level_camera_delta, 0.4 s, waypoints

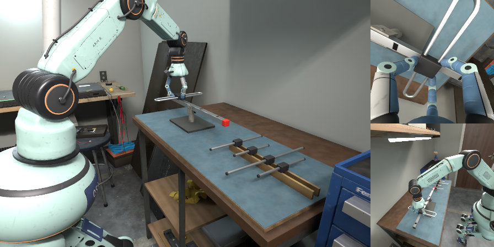R -33 266 1131, 1 100 0, -48 1 88, 47, tips 0 -38 146, 24 14 146, -25 14 146. Base. Camera 396, 0 35 94, 100 0 0

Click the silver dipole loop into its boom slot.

R500509500500500500485t500530489i468479479m533478479 B500500500
